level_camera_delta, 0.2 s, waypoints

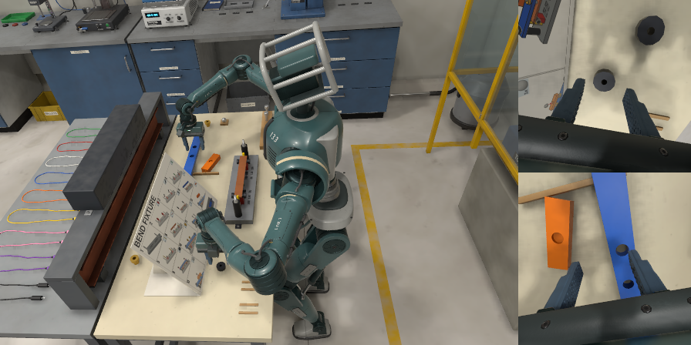R -376 1021 1314, 0 100 -3, -100 0 5, 60. L -224 1048 729, 0 100 -1, 100 0 -5, 51. Base. Camera 1099, -6 67 74, 100 9 0

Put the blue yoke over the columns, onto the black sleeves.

R481514532500500501500 L500500500 B500500500
